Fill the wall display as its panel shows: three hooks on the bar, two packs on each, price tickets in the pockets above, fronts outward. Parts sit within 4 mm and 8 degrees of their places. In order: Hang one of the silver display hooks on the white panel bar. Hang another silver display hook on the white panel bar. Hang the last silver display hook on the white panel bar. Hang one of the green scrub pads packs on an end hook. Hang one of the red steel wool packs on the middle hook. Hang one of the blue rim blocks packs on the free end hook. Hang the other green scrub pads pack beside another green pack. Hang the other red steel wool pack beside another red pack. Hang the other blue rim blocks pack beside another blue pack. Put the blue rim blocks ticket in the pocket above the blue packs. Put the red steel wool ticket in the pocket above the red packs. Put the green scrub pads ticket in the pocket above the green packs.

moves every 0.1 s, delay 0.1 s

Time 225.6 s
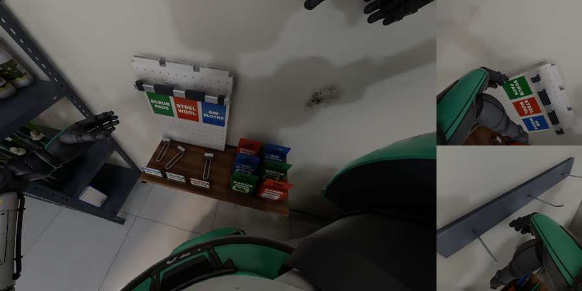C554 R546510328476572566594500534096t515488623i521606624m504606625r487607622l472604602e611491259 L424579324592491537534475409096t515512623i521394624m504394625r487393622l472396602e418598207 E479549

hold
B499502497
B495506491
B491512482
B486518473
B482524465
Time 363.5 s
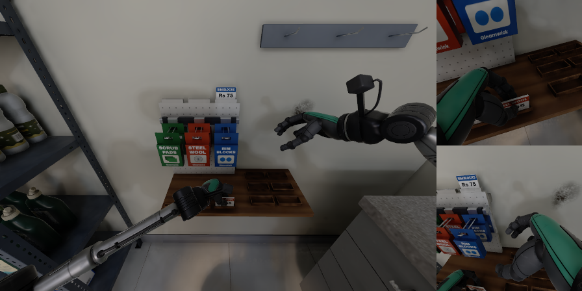C533 R544552345431569520514485598060t515510624i523585625m507584625r490540566l479539559e616566250 L505616341548587513505512401009t515466624i524442625m506441625r490460566l478461559e411588265 E500522

Lt500497500i500505500m500504500
Lt499497500i500505500m500504500
Lt499496500i500504500m500504500
Lt500499500i500501500m501500500
Lt501494498i499503499m500502499r500500499l501500499
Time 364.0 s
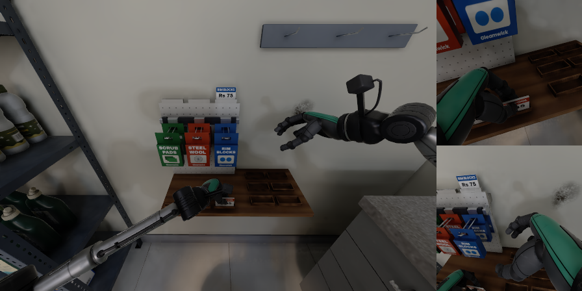C533 R544552345431569520514485598060t515510624i523585625m507584625r490540566l479539559e616566250 L505616341548587513505512401001t515463625i524447626m506446626r490460566l478461559e411588265 E500522

Lt501488495i498505497m500504497r500500497l501500497
Lt501486495i498507497m499506497
Lr500500497l500500497
L500493500i498508497m499506497r500500497l500500498
L500482500l500500498e497493506
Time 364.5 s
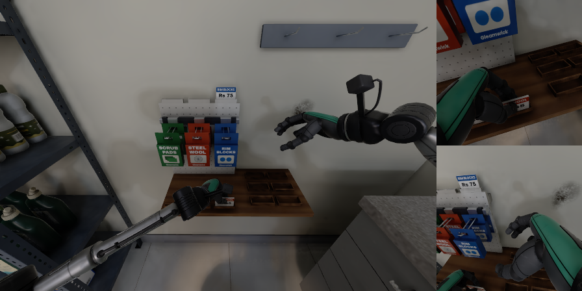C533 R544552345431569520514485598060t515510624i523585625m507584625r490540566l479539559e616566250 L505616341548587513505512401000t515461624i523447625m506446625r490460562l479461556e411588265 E500522

L498469499r500500497l501499498e495489509
L495458497501500500500e493487509
L493451495i499508497r500500497l500499498e493486509
L492449494502500500500e494484510
L491448495
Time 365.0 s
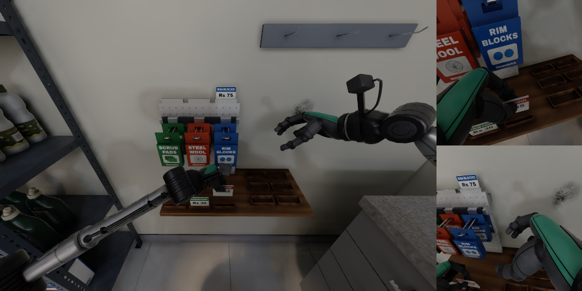C533 R544551345431569520514485598060t515510624i523585625m507584625r490540566l479539559e616566250 L503596339548587514506513401000t515461624i524448625m506447625r491460558l479459553e408583268 E500522

L491448497502500500500t502487495r499499499l500499498
L491449499
L490449500501500500500
L489448500502500500500r500498499e499477514
L489448501502500500500e499476514
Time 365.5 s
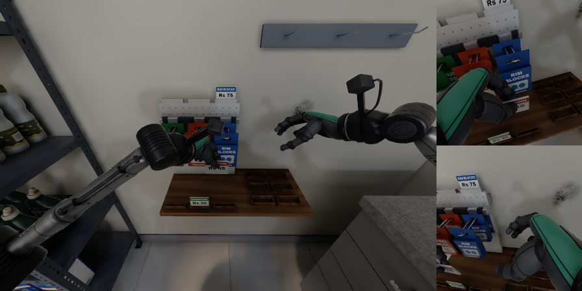C533 R544551345431569520514485598060t515510624i523585625m507584625r490540566l479539559e616566250 L497568338548586517506517402000t515462624i524448625m506447625r490459557l478458551e406574275 E500522

L489449502502500500500e501476513
L489449502502500501500
L489449503502500501500
L489450506502500500500
L488453513503500500500
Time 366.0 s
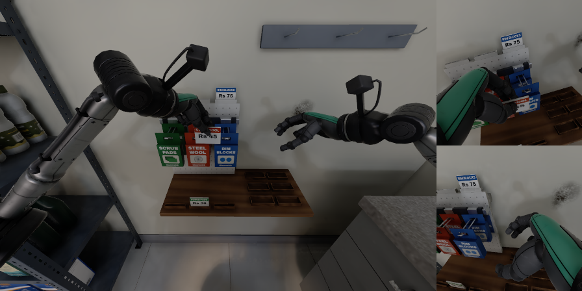C533 R544552345431569520514485598060t515510624i523585625m507584625r490540566l479539559e616566250 L491541340547586521506521402000t515462624i524448625m506447625r490458556l478458551e407561282 E500522

L487457522503500500500
L488466533502500500500
L489477542502500500500
L490487548503500500500
L491494550
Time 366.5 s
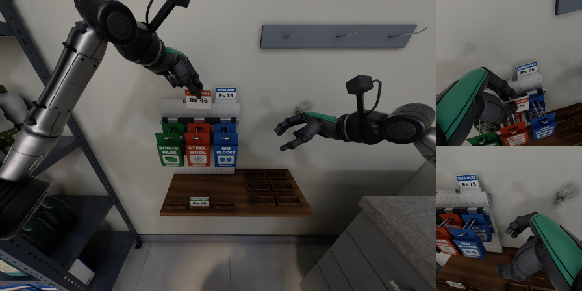C533 R544552345431569520514485598060t515510624i523585625m507584625r490540566l479539559e616566250 L485523357546585524505524403000t515462624i524448625m506447625r490458556l478458551e412549288 E500522

L492498551502499499500e512489507
L493499550503499499500
L495502544
L497504535
L499505523
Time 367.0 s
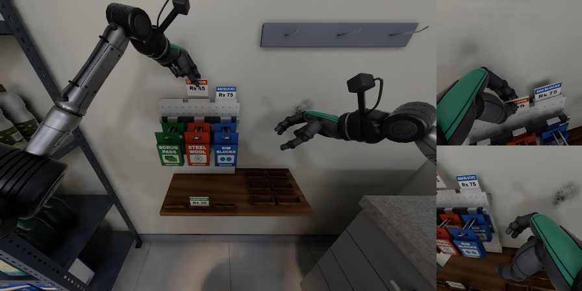C533 R544551345431569520514485598060t515510624i523585625m507584625r490540566l479539559e616566250 L481522382547585526505526404000t515462624i524448625m506447625r490458556l478458551e420542292 E500522

L500503510
hold
hold
hold
L500502501500498500500
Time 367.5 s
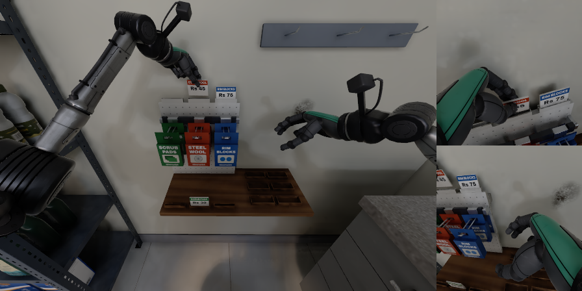C533 R544551345431569520514485598060t515510624i523585625m507584625r490540566l479539559e616566250 L481523386547584527506527404000t515462624i524448625m506447625r490458556l478458551e423541293 E500522

L500505502499496499500
L500507501
L500508500t503486496
L500508500500498500500
L500507501501497500500
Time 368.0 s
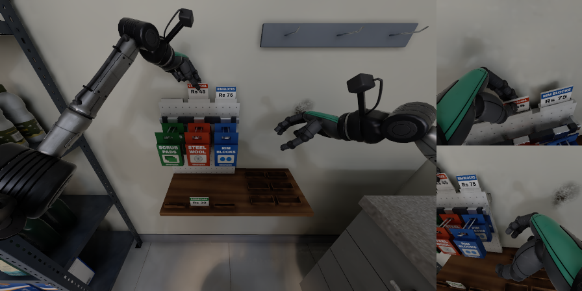C533 R544551345431569520514485598060t515510624i523585625m507584625r490540566l479539559e616566250 L481526387546584528510526404000t515462624i524448625m506447625r490458556l478458551e423543293 E500522

L500505502503495500500
L500504502505493500500
L500504501506493500500
L500504500505494500500
L500502500503497500500
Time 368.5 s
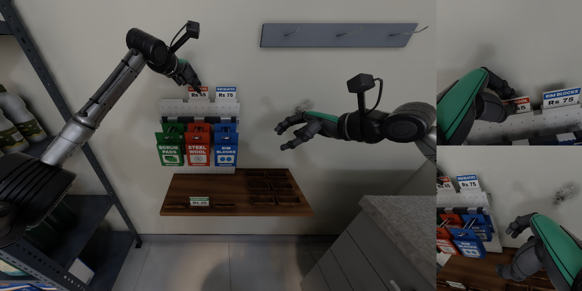C533 R544551345431569520514485598060t515510624i523585625m507584625r490540566l479539559e616566250 L481529388543582539520533408000t516461624i524447626m506446625r490458556l478458551e421547292 E500522

hold
hold
Lt502490497i498507498m500505498
Lt501497499i499502499m500502499
Lt500501500i500500499m500499500
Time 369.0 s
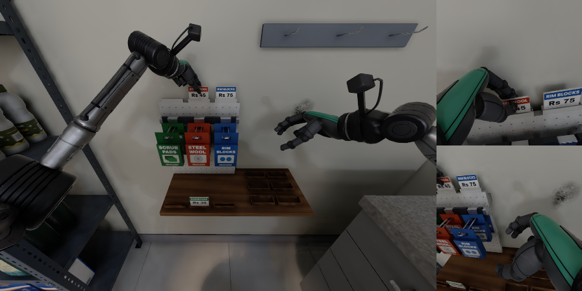C533 R544551345431569520514485598060t515510624i523585625m507584625r490540566l479539559e616566250 L481529388542581541521535409000t516461624i524447626m506445626r490458556l478458551e421548292 E500522

Lt500502500i500499500
Lt500502500i500499500m500498500
Lt500502500i500498500m500498500
Lt500504500i500495500m500496500r500501501l500501501
Li500495500r500503503
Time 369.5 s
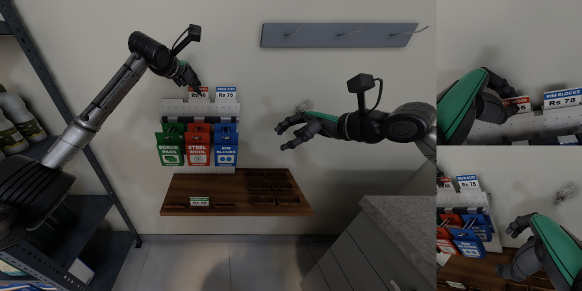C533 R544551345431569520514485598060t515510624i523585625m507584625r490540566l479539559e616566250 L481529388542581541521535409006t516464624i524444626m506442626r490458556l478458551e421548291 E500522

Lt500502500r500502506l500501504
Ll500501503
L500498499i499500500r500500503l501501506
L498488497r500500502
L495479491r500500502l501501504
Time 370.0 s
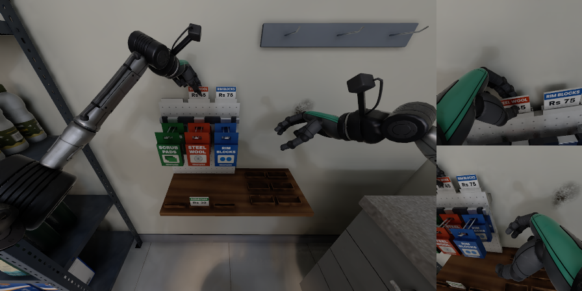C533 R544551345431569520514485598060t515510624i523585625m507584625r490540566l479539559e616566250 L481529388542581541521535409012t516467624i524440626m506440626r490460562l479460557e421548291 E500522

L492481476r500500502l500500502e486495495
L491490461499501499500r500500502l500500501e477504490
L494502452498502498500r500500502e474513487
L498513450497502497500
L501518449495503496500
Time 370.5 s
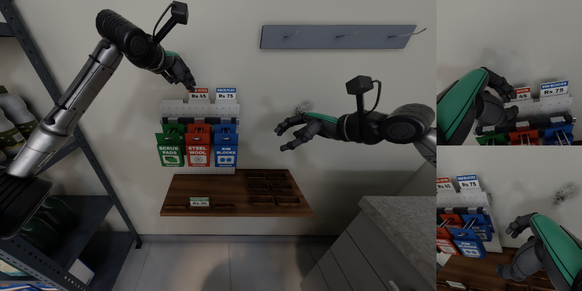C533 R544552345431569520514485598060t515510624i523585625m507584625r490540566l479539559e616566250 L478524371545580539521533408012t516467624i523440626m506440626r490460566l479461559e413549288 E500522

L502519449495504496500
L502524451495504496500
L501530455495504495500
L501538463494504495500
L502546471494505494500e479525470
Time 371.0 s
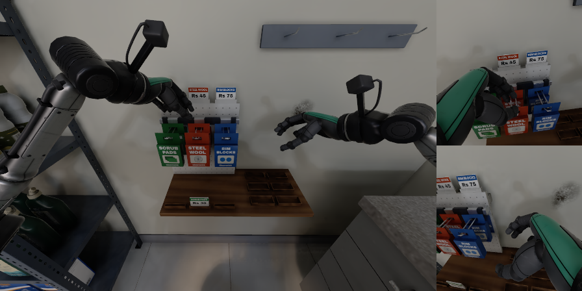C533 R544552345431569520514485598060t515510624i523585625m507584625r490540566l479539559e616566250 L479537345554578531518525405012t516467624i523440626m506440626r490460566l479461559e401561278 E500522

L502552482494505494500e480524467
L501555491495505495500
L501555497496504495500
L501555499496504495500
L501554501496503496500
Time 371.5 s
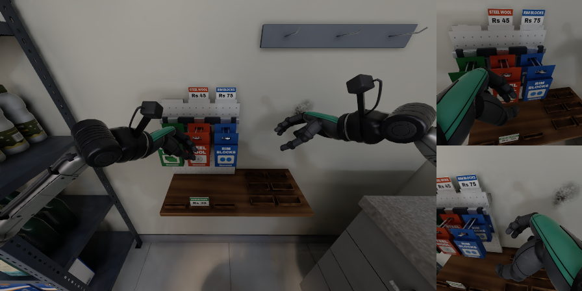C533 R544551345431569520514485598060t515510624i523585625m507584625r490540566l479539559e616566250 L480565337564575519512515402012t516467624i523440626m506440626r490460566l479461559e393574261 E500522

L500553502497503496500
L500551503498502497500
L500549504499501499500
L500547505
L500544506
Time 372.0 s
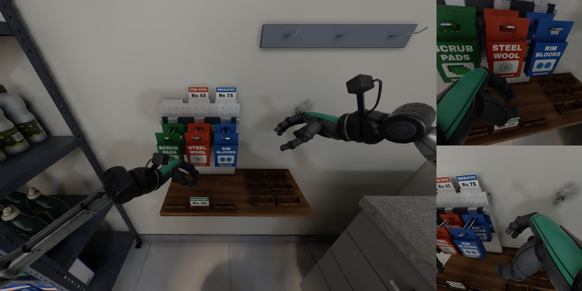C533 R544552345431569520514485598060t515510624i523585625m507584625r490540566l479539559e616566250 L481592339568572513509510401012t516467624i523440626m506440626r490460566l479461559e392582249 E500522

L499539506e504507494
L499531505
L499518502
hold
hold
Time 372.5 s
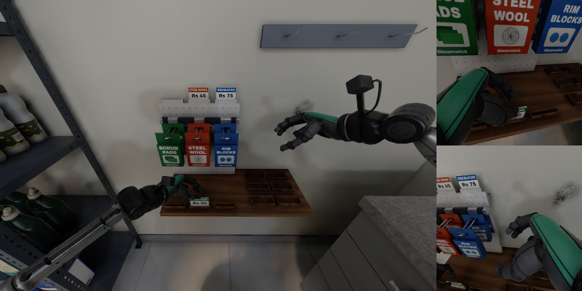C533 R544552345431569520514485598060t515510624i523585625m507584625r490540566l479539559e616566250 L481608341568572513509510401012t516467624i523440626m506440626r490460566l479461559e394586246 E500522

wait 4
L500499500
hold
L500499500
hold
hold
L501509500500501500500t499504500i500496500m500496500
L501518499499501500500
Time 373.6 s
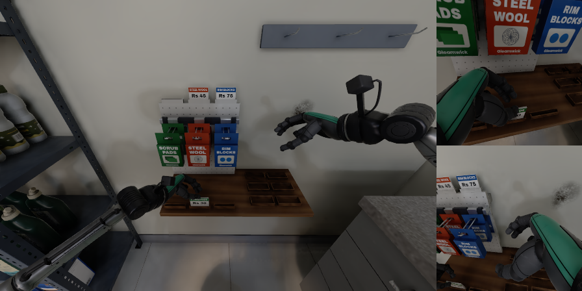C533 R544552345431569520514485598060t515510624i523585625m507584625r490540566l479539559e616566250 L480608341568572514509510401012t516467624i523440626m506440626r490460566l479461559e394586246 E500522

L500521499
L500517500t500501500
L500510500
hold
L500500499
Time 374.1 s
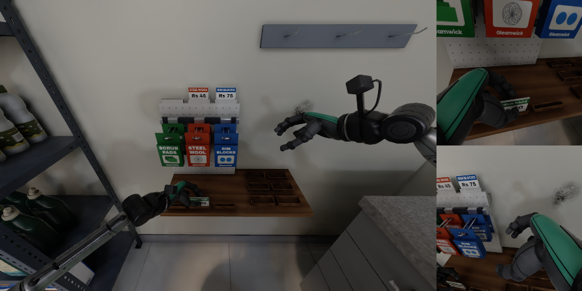C533 R544552345431569520514485598060t515510624i523585625m507584625r490540566l479539559e616566250 L481616341568572512508509401020t515471624i523436626m506436626r490460566l479461559e395588245 E500522

hold
Lt500497500i500504500m500504500
Lt500495500i500507500m500506500
Lt500495500m500506500
Lt500495500i500507499m500506499
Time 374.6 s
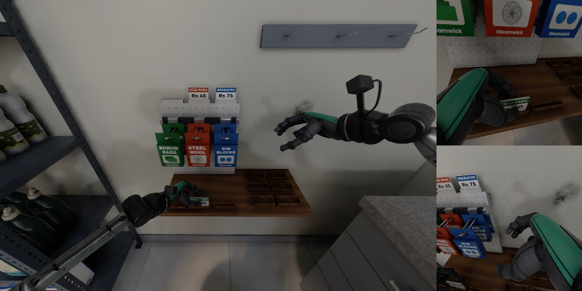C533 R544552345431569520514485598060t515510624i523585625m507584625r490540566l479539559e616566250 L481617341568572512508509401014t515468624i524440626m506439626r490460566l479461559e395588245 E500522

Lt500495500i500507499m500506499
Lt500495500i500506500m500506500
Lt500495500m500505500
Lt500495498i499502499m500501499
Lt501490496i499504497m500503497r500500497l500500498
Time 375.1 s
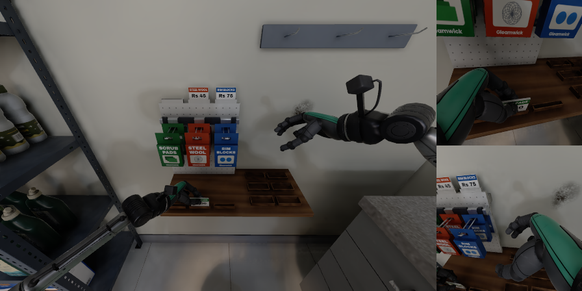C533 R544552345431569520514485598060t515510624i523585625m507584625r490540566l479539559e616566250 L481616341568572512508509401001t515463625i524447626m506447626r490460566l479461559e395588245 E500522

Lt502485494i498506496m499505496
L500498500r500500497l501500497
L500488500i498507497m499506497r500500497
L499475500r500500497l501499498
L497462498501500500500r500500497l500500498
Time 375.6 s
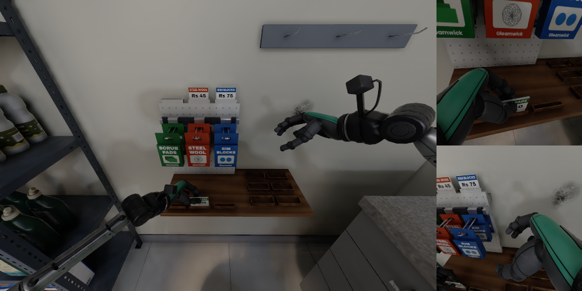C533 R544552345431569520514485598060t515510624i523585625m507584625r490540566l479539559e616566250 L481615341568572512508509401000t515461624i523447625m506447625r490460562l479461556e395588245 E500522

L494454496
L492450495502500500500r500499497l500500498
L492449495e486480506
L491448496502500499500l500499498
L491448497t501487495r499499498l500499498
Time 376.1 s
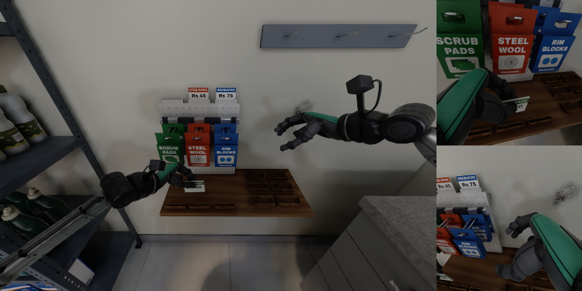C533 R544552345431569520514485598060t515510624i523585625m507584625r490540566l479539559e616566250 L477591339568572515509512401000t515461624i523447625m506447625r491460558l479460553e389580247 E500522

L490449498502500500500
L489449500
L489448501502501500500t501487496r500498499l500499499
L489448502502501500500
L488449503502500500500
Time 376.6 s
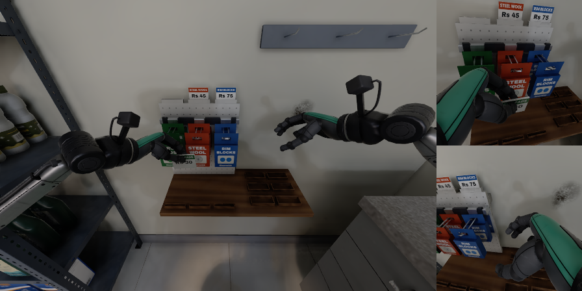C533 R544552345431569520514485598060t515510624i523585625m507584625r490540566l479539559e616566250 L472563339568571517509515402000t515461624i523447625m506447625r490458556l478459551e385571253 E500522

L488449503502500500500
L488450504502500500500
L488451508502500500500
L487455518503500500500
L487461528503500500500
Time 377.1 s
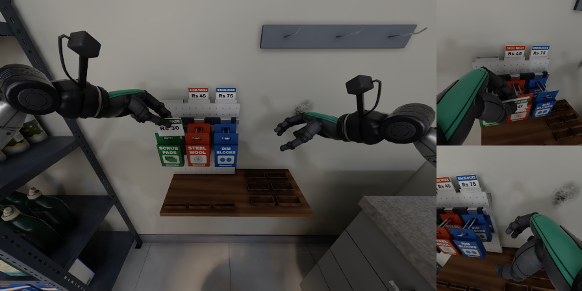C533 R544552345431569520514485598060t515510624i523585625m507584625r490540566l479539559e616566250 L465536342568571520509519402000t515461624i523447625m506447625r490457556l478458551e387562262 E500522

L489472538502500500500
L490481545503499500500
L490491549503499500500
L491496551
L492499551502499500500
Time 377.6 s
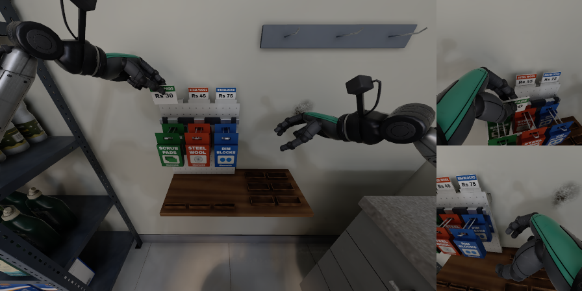C533 R544552345431569520514485598060t515510624i523585625m507584625r490540566l479539559e616566250 L459522362568570522508523403000t515461624i523447625m506447625r490457556l478458551e396554276 E500522

L493500549503499500500
L496503540
L499505530
L499504516
L499502505
